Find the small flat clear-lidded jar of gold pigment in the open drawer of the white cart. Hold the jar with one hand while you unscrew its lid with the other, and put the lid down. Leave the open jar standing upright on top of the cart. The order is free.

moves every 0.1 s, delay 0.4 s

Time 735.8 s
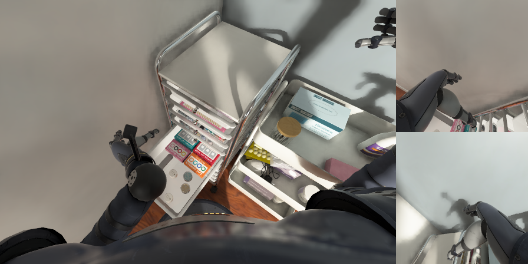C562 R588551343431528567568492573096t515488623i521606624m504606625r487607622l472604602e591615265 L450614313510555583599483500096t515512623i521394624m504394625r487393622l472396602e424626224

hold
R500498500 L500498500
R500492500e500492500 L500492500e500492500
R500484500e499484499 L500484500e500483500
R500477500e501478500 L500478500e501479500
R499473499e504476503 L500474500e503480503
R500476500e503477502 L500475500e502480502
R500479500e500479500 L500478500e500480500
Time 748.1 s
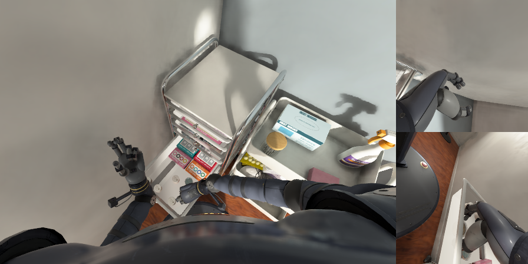C562 R484721287482594528416500447055t515512624i524582625m506582625r490540566l478539560e568623270 L438612296500400500533500406050t515486624i524421625m507421625r490460566l479461560e427623209

R499503501t499500500
R500503500
R500503500
R500503500
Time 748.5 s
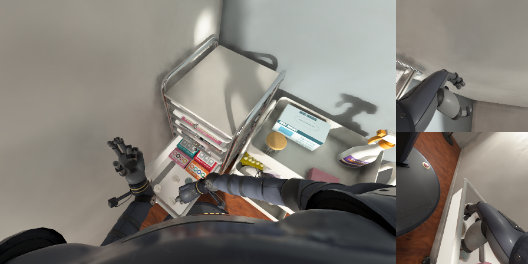C562 R483721287481594528418500443056t516511624i524582625m506582625r490540566l478539560e566623271 L438612296500400500533500406050t515486624i524421625m507421625r490460566l479461560e427623209

R500504500
R500500500
hold
hold
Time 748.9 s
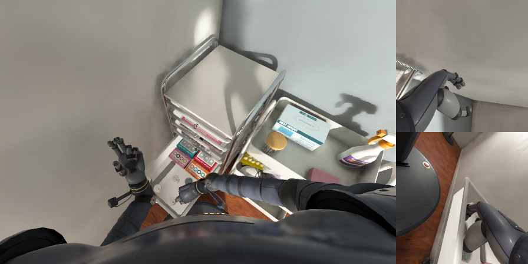C562 R483723288481594528418500443056t515511624i524582625m506582625r490540566l478539560e565623270 L438612296500400500533500406050t515486624i524421625m507421625r490460566l479461560e427623209

hold
hold
hold
R500500501
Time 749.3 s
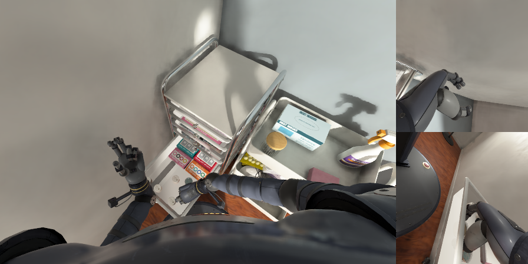C562 R483723287481594528418500443056t515511624i523582625m506582625r490540566l478539560e565623270 L438612296500400500533500406050t515486624i524421625m507421625r490460566l479461560e427623208

R499500502501501500500t500504500i500496500m500496500
Rt500505500i500495500m500495500
R500500500t500505500i500495500m500495500
Rt500504500i500495500m500495500
Rt500504500i500495500m500495500
Rt500504500i500495500m500495500
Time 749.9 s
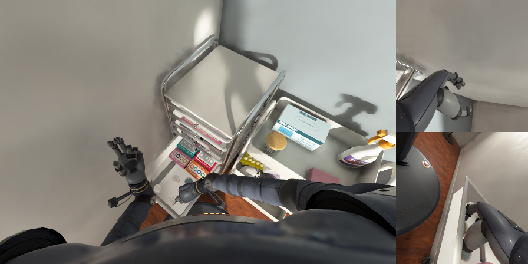C562 R483723288481594529417500444052t515513624i524580625m506580625r490540566l478539560e565623270 L438612296500400500533500406050t515486624i524421625m507421625r490460566l479461560e427623209

Rt500504500i500495500m500495500
Rt500504500i500495500m500495500
Rt500499500i500495500m500501500
Rt500501500i500499500m500499500
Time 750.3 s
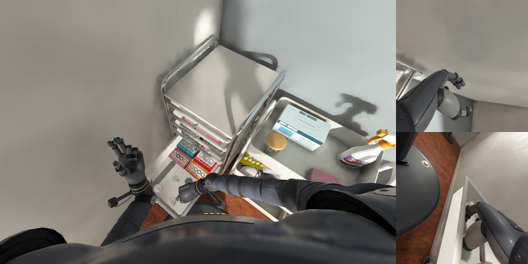C562 R483723288481594529417501444041t515518624i523574625m506574625r490540566l478539560e565623270 L438612296500400500533500406050t515486624i524421625m507421625r490460566l479461560e427623209

Rt500509498i500497499m500496498r500500499l500501499
Rt501518496i499494498m500492497r500500497l501500497
R500500500t502521495i499491498m500490497l501501497
Ri499491498r500500497
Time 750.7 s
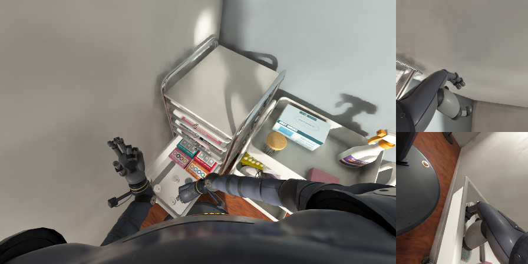C562 R483722288481594529417500444037t515519625i524569626m506572626r490540566l478539560e565623270 L438612296500400500533500406050t515486624i524421625m507421625r490460566l479461560e427623209

R500498500t501512498i499493499m500493498r500500497l501500498
R500490500l500500498
R500480500r500500497l500500498
R500470500l500500498
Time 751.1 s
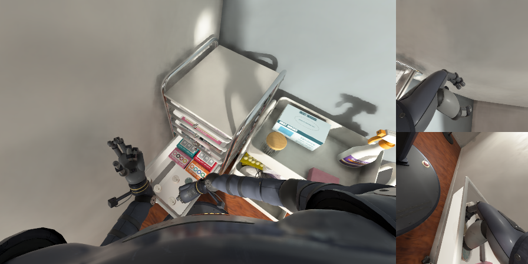C562 R483723288481594529417501444032t515522624i523569625m506570625r490540563l479539557e565623270 L438612296500400500533500406050t515486624i524421625m507421625r490460566l479461560e427623209

R500463499r500501497l500501498
R501455499499501500500t500514497m500493498l500501498
R501450500499502500500t500516497i499492498m500492498l500501498
R501447500500503500500t501518496m500491497r500501499
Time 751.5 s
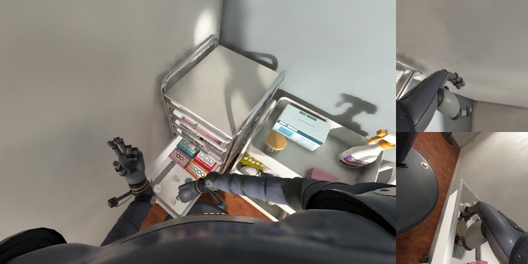C562 R483716288481594529417501444032t516522624i523569626m506570625r490540560l479540554e569622271 L438612296500400500533500406050t515486624i524421625m507421625r490460566l479461560e427623208

R501447499t501519496i499491498m500490497l500501499
R501447499500502500500r499501499
R500447500500502500500i499491497r499501499
R500448500500502500500e509496500
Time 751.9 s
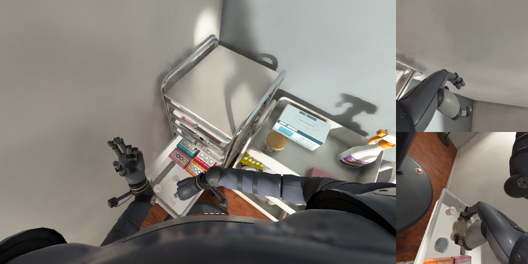C562 R483696288482594529416500446032t515522624i523568625m506570625r490541557l478541552e580619271 L438612296500400500533500406050t515486624i524421625m507421625r490460566l479461560e427623209

R501447500500502500500e506496502
R501447500
R500447502500502500500
R500448504499502500500
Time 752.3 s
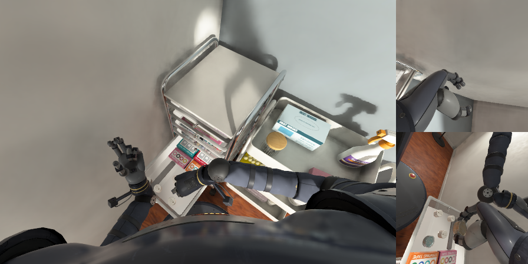C562 R484672288482594530414500448032t515522624i524568625m507570625r490542556l478542551e587616270 L438612296500400500533500406050t515486624i524421625m507421625r490460566l479461560e427623209

R500448508499502500500
R500448511499503499500
R499449514499503499500
R498451519499502499500e481492531
